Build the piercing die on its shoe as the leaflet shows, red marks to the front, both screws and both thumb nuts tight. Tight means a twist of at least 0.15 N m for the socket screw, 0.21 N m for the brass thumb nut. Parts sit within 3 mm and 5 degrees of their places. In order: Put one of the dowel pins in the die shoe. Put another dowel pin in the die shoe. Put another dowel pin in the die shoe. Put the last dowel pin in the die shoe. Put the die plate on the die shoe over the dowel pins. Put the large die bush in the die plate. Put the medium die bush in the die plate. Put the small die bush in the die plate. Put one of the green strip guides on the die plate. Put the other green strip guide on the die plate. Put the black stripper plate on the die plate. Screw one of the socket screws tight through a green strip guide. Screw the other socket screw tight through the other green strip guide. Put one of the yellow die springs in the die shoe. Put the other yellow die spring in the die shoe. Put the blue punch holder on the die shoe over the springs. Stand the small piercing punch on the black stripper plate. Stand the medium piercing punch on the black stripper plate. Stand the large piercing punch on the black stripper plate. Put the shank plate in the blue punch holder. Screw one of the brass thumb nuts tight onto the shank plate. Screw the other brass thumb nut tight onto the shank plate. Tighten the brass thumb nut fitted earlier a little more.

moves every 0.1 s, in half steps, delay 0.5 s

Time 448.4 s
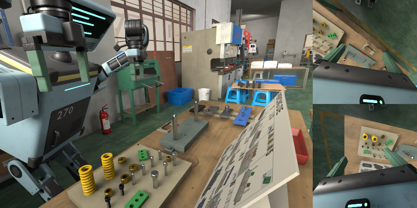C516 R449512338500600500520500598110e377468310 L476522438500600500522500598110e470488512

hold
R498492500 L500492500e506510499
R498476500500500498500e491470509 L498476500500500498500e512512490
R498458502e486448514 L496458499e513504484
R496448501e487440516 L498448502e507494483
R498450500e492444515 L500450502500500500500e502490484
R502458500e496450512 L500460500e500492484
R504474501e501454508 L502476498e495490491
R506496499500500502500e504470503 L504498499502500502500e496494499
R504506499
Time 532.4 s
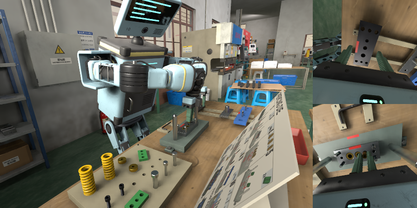C516 R535578433490599507559500581014e478514384 L565582511500600500580500440072e580514585

hold
R500502500
R500506500500500502500
R500508500
R500508500500500502500
hold
R502502500
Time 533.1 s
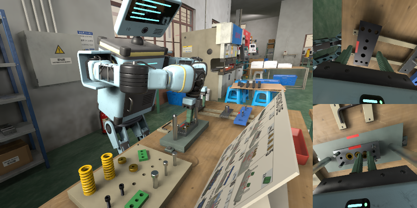C516 R535578433490599507559500581014e478514384 L565582511500600500580500440072e580514585

R504502499
hold
R500500498
R498500498
R498502498
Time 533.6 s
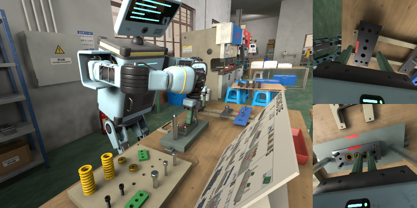C516 R535580433489599507559501581014e479515385 L565582511500600500580500440072e580514585

hold
R500504502498500498500
R500508502497500493500
R500508502495500493500
hold
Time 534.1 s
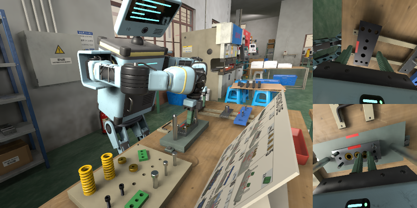C516 R536580433489599507559501581014e479515385 L565582511500600500580500440072e580514585

R500500500
hold
hold
R500500500500500500514
R500500500500500500511
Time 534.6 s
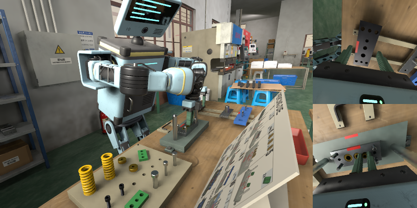C516 R535582433493600504559501581014e478516385 L565582511500600500580500440072e580514585

hold
hold
hold
hold
R500480500
R498456498
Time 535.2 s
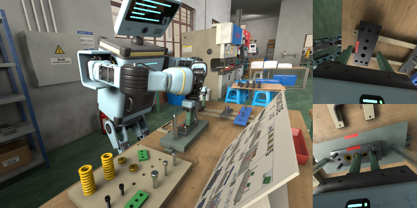C516 R535582433493600504559501581025e478516385 L565582511500600500580500440072e580514585

R491432491500496498500
R480416483500492500540e479450481
R466414469498486500540e464446472
R452424456500480498540e445456464
R438444442500476498527
R431462433500472498500
R428478429500470500500
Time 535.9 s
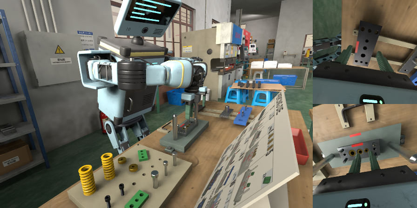C516 R534571432493600504557500582025e477511383 L565582511500600500580500440072e580514585

R426488428498468500500
R426496428498468498500
R426500426500468498500e396502477
R426506426500468498500e395504484
R426512428498470498500e396510493
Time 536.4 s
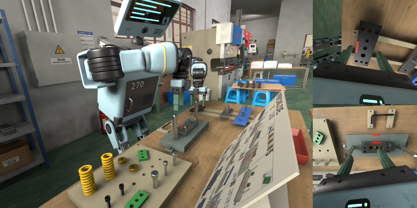C516 R519554417495600503538499592071e460501373 L565582511500600500580500440072e580514585

R427522431498470498500e397516499
R431532433500470498500e402518506
R438548438500474500500
R447560448498478498500
R463574464498484498500
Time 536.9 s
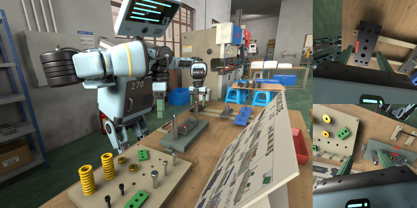C516 R498554396498600501508499600071e432502365 L565582511500600500580500440072e580514585

R479576477500490500500
R492564489
R499544496
R500524500
R500510502
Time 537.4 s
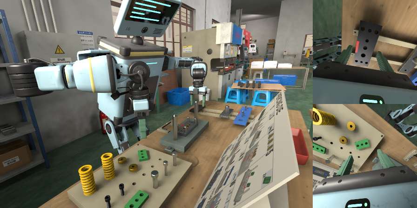C516 R481567380500600500484500599071e407508367 L565582511500600500580500440072e580514585

hold
R502502500
hold
R500500500
hold
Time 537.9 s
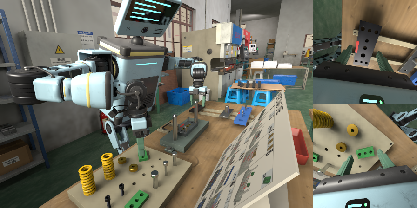C516 R479580378499600500481500598071e404513368 L565582511500600500580500440072e580514585

hold
R500514500500498498500
R500528500
R500532500
R502526498
R500516500
R500508500
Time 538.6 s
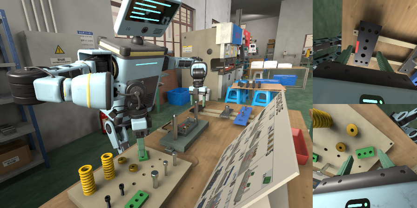C516 R479580378499600500481500598071e404513368 L565582511500600500580500440072e580514585

hold
hold
R500500500500500500460
R500500500500500500460
R500500500500500500460
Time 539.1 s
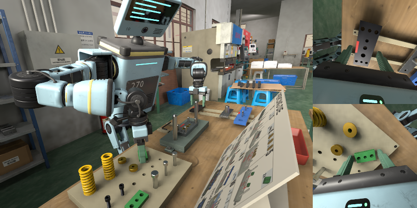C516 R479587378500600500480500598071e404516368 L565582511500600500580500440072e580514585

R500500500500500500490
R500500500500500500490
R500500500500500500490
hold
hold
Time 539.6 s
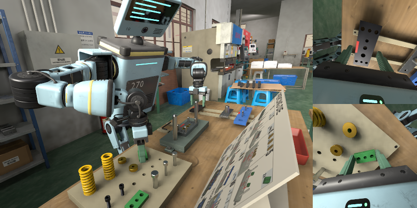C516 R479587378500600500480500598057e404516368 L565582511500600500580500440072e580514585

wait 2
R498478500e498486500
R500452502500502500500e496478499
R505424507500510500500e498474498
R512406512500520500500e511472496
R525400524500538500500e525470494
R537406534500558500500e546470491
R546430541502574500500e562474489
R552452546502582500500e570480490
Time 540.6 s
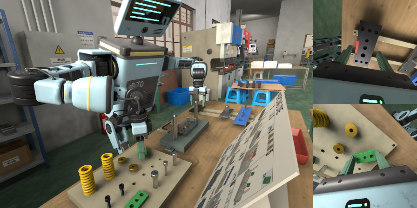C516 R479582378500600500481500598057e404513368 L565582511500600500580500440072e580514585

R555464549500586500500e578478495
R557478551500590500500
R559490551500592498500
R559496551500592498500
R559498553500594498500
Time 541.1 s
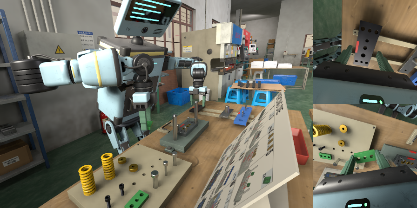C516 R487558385500600500525500597057e413506366 L565582511500600500580500440072e580514585

R561500555500596498500e579486514
R563500554500598498500e580484520
R561514552500596500500e579496524
R559536551500592498500e573510525
R543564539500570498500e554528518
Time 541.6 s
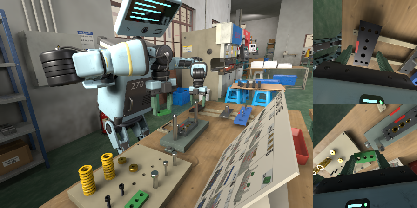C516 R503553399500600500589500545057e434502365 L565582511500600500580500440072e580514585

R525580522500540498500e531540511
R509574507500518498500e512538504
R502552502
R500532500
R500516500
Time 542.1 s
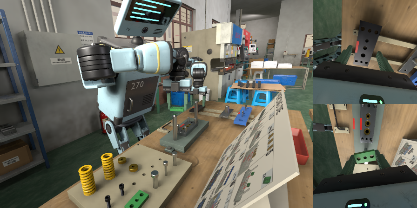C516 R520557414499600500590501457057e456501371 L565582511500600500580500440072e580514585

hold
hold
hold
hold
R500500500
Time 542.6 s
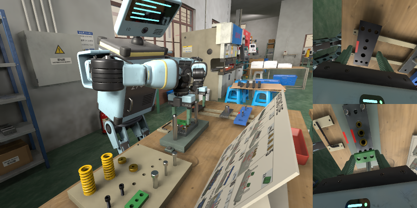C516 R523573417500600500581500441057e461509373 L565582511500600500580500440072e580514585

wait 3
R500500500500500502500
R500502500497500504500
R502506498
R502508498
R500508500500498500500
R500508502
R500510502
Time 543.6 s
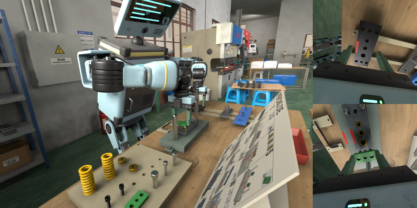C516 R523574417500600500581500441057e461510373 L565582511500600500580500440072e580514585

R500510500
R500510500
R500510500
R500510500
R500510500
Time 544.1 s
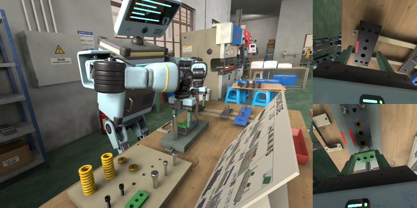C516 R524576417499600499581501442057e462511373 L565582511500600500580500440072e580514585

R500510500
R500510500
R500510500
R500508500
R500506500
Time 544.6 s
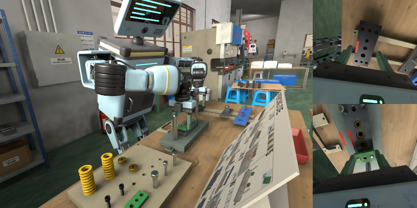C516 R524579417499600499581501442057e462512373 L565582511500600500580500440072e580514585

hold
R500502500500502500500
hold
R500500500500500500500
hold
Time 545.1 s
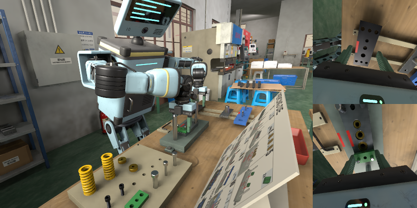C516 R523582417498600499581501442057e462514374 L565582511500600500580500440072e580514585

hold
hold
hold
R500500500500500500515
R500500500500500500509
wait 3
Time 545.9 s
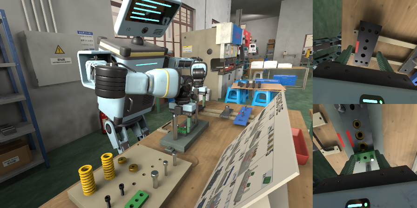C516 R523582417498600499581501441057e462514374 L565582511500600500580500440072e580514585

hold
R500480500
R498458500
R497432495500496500500
R494414487500492500500
R484408471500486500500
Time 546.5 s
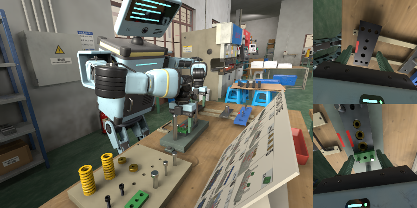C516 R523582417498600499581501441066e462514374 L565582511500600500580500440072e580514585

R476416456500478502500e456452483
R467438436500466502500e444462482
R459462421500458500500
R454484412502454500500
R455494408502452502500
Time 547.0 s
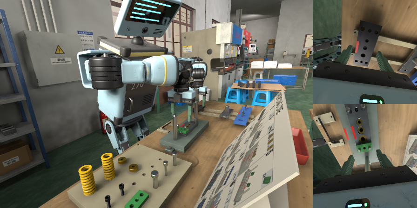C516 R522565415499600499583501445066e460507372 L565582511500600500580500440072e580514585

R455500408500452502500
R455500408500452500500
R453500408500450500500e434504494
R453500408500450500500e437498499
R455502408500452500500
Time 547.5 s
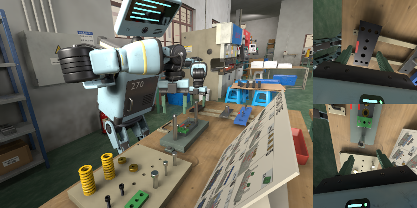C516 R512553395499600500598501478066e443501367 L565582511500600500580500440072e580514585

R455502406500452500500
R455512408500450502500
R457512411500450500500
R457522411500452500500
R456532413500454500500
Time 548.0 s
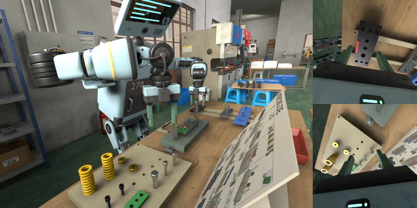C516 R499553369500600500597500525066e424503365 L565582511500600500580500440072e580514585

R461544419498458500500e484510502
R466558430498464500500e492512501
R477568450500472500500
R487572468500482500500
R494564485
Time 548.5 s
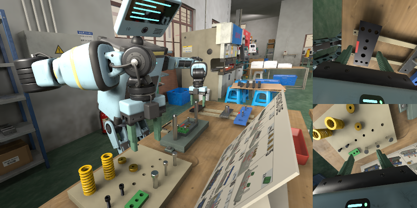C516 R487558343500600500576500565066e414505365 L565582511500600500580500440072e580514585

R499542496498498500500
R500522500
R500512502
hold
hold
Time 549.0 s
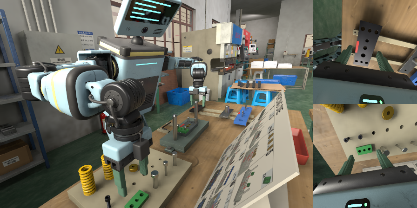C516 R479575329499600500556500583066e412510366 L565582511500600500580500440072e580514585

hold
hold
hold
hold
hold
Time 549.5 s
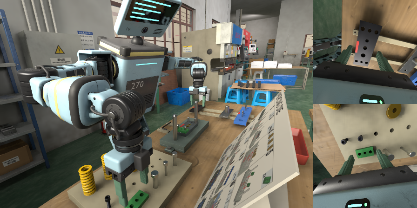C516 R479580329500600500556501583066e413513366 L565582511500600500580500440072e580514585

R500516498
R500530498
R500534500
R500528500
R500518500
R500510500
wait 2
R500498500500500500460
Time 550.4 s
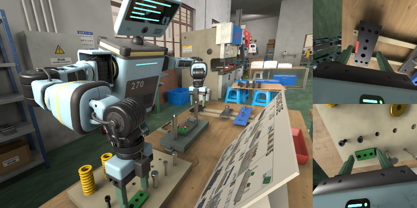C516 R479585329500600500556501583066e413515366 L565582511500600500580500440072e580514585

R500498500500500500460
R500500500500500500460
R500500500500500500490
R500500500500500500490
R500500500500500500490
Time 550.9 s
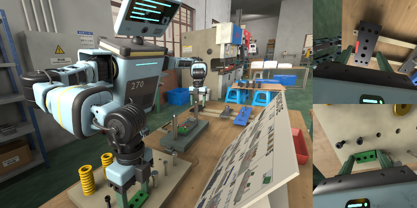C516 R479587329500600500556501583066e414516366 L565582511500600500580500440072e580514585

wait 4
R502478500
R501452504e492478499
R506426515500494500500e492468499
R512412528500488500500e494468499
R524410544500482500500
R533424562500476502500
R541438575500470500500
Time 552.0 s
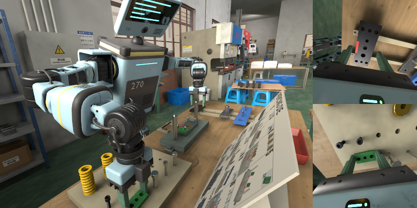C516 R479586329499600500556501583057e413515366 L565582511500600500580500440072e580514585

R544450583502466500500
R547462590502464502500
R551472592500464500500e535482497
R551480592500464500500
R551484592502462500500
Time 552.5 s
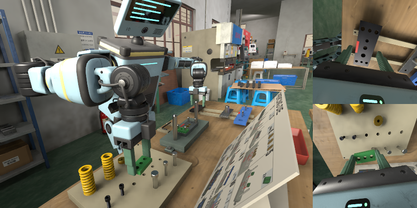C516 R484564338500600499544501590057e412507366 L565582511500600500580500440072e580514585

R551492594502462500500
R551496594500462500500
R551498594500462500500e566492506
R551498594502462500500e573488511
R551500592500462500500
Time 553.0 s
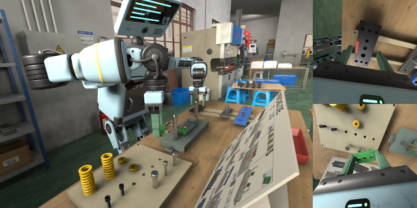C516 R498554363500600499512501599057e421503365 L565582511500600500580500440072e580514585

R553504593500462500500
R553508595500462500500
R553510593500462498500
R551512592502462498500e582500534
R549518592502462500500e581502540
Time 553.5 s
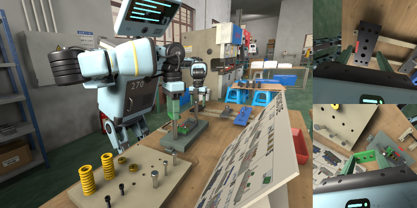C516 R512553389500600500475500597057e439502366 L565582511500600500580500440072e580514585

R549526590500464500500e580512546
R548536586500466500500e574518549
R540554573500472500500e560528543
R531562553500478498500e543534535
R516558529500488498500e521532519
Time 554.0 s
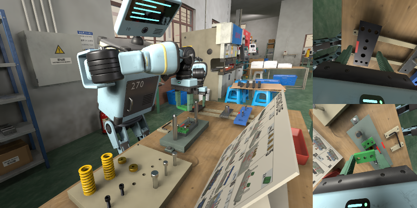C516 R527555416500600500442500581057e462502374 L565582511500600500580500440072e580514585

R505542509e505522507
R500526498502500500500
R500512498
R500502500500500500500
hold
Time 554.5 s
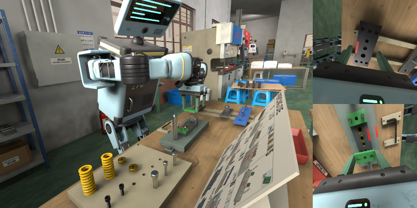C516 R538567437500600500420500561057e481509386 L565582511500600500580500440072e580514585

hold
hold
hold
R500500500
R502502500
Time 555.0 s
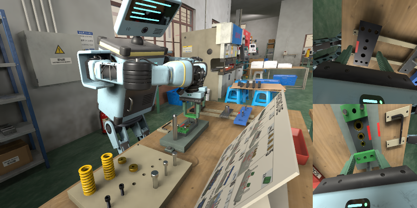C516 R539574438500600501419500559057e481512387 L565582511500600500580500440072e580514585

R502506500502500498500
R500508502
R498508500
R500510500
R500510500
R500508500
R500508500
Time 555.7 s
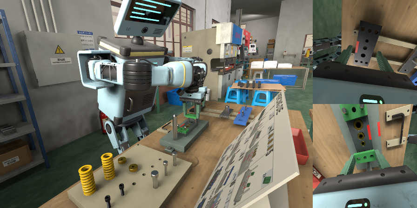C516 R539575438501600501419500559057e481513387 L565582511500600500580500440072e580514585

R500510500
R500510500
R500508500
R500508502
R500510502
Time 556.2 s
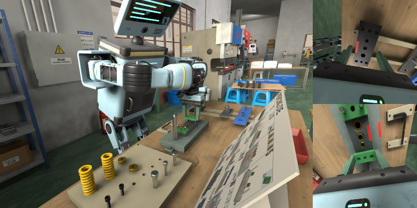C516 R539578438501600501419500559057e481514387 L565582511500600500580500440072e580514585

R500510500
R500510500
R500506500
R500502500
hold
